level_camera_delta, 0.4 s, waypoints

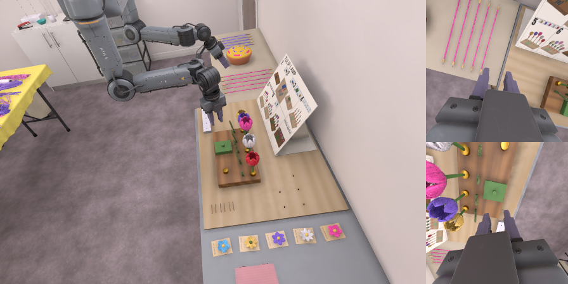R -84 717 809, 0 100 0, -89 0 -45, 29. L -27 693 1224, 45 89 7, 19 -1 -98, 34. Base. Camera 928, -10 72 69, 99 13 0

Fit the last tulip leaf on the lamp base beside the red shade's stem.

R500499499501499500500 L500500499500501500500 B503535500
